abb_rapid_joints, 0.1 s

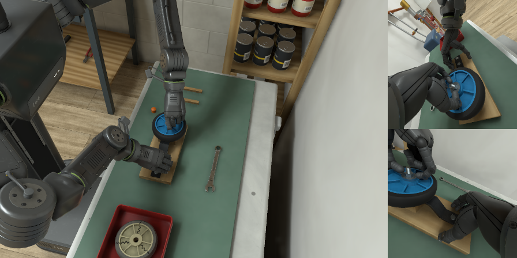R joints 94 40 -121 126 -153 54 -58, 454 -52 47, 1 37 -93, 100 -1 1, 65, tips 13 1 105, 18 78 105, 4 78 105, -11 79 102, -23 80 90. L joints 115 33 -134 109 120 -22 -26, 469 59 95, 1 2 -100, -25 97 2, 11, tips 15 -23 90, 15 -56 91, 6 -36 60, -8 -34 52, -18 -33 47. Torso joints 724. Base. Camera 637 -547 886, -9 60 -79, 98 21 5
T_ROB_R: MoveAbsJ [93.9,40.1,-121.3,126.3,-153.4,54.4,-58.1], vmax, fine, tool0;
T_ROB_R: g_MoveTo 64.6;
T_ROB_R: Set_thumb [12.7,0.7,104.5];
T_ROB_R: Set_index [17.7,77.7,105.4];
T_ROB_R: Set_middle [3.6,78.1,105.3];
T_ROB_R: Set_ring [-11.1,78.6,102.0];
T_ROB_R: Set_little [-23.2,79.8,89.9];
T_ROB_L: MoveAbsJ [115.2,33.0,-133.8,109.1,119.7,-22.1,-25.6], vmax, fine, tool0;
T_ROB_L: g_MoveTo 10.6;
T_ROB_L: Set_thumb [14.8,-23.1,90.5];
T_ROB_L: Set_index [14.5,-56.3,91.4];
T_ROB_L: Set_middle [5.7,-36.2,60.3];
T_ROB_L: Set_ring [-8.0,-33.9,52.4];
T_ROB_L: Set_little [-17.8,-32.5,47.4];
Set_torso [723.5];
Set_base [0.0,0.0,0.0];

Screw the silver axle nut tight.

T_ROB_R: MoveAbsJ [93.5,40.0,-121.5,125.4,-152.5,53.2,-58.2], vmax, fine, tool0;
T_ROB_R: g_MoveTo 64.9;
T_ROB_R: Set_thumb [12.8,0.6,104.5];
T_ROB_R: Set_index [17.7,77.8,105.4];
T_ROB_R: Set_middle [2.8,78.5,105.3];
T_ROB_R: Set_ring [-14.9,77.7,103.6];
T_ROB_R: Set_little [-23.2,79.8,90.0];
T_ROB_L: MoveAbsJ [123.6,26.9,-144.9,113.9,104.0,-9.6,4.2], vmax, fine, tool0;
T_ROB_L: g_MoveTo 10.5;
T_ROB_L: Set_thumb [14.8,-23.2,90.6];
T_ROB_L: Set_index [14.1,-57.0,91.1];
T_ROB_L: Set_middle [5.2,-36.7,61.7];
T_ROB_L: Set_ring [-8.0,-34.0,53.6];
T_ROB_L: Set_little [-17.3,-31.8,48.4];
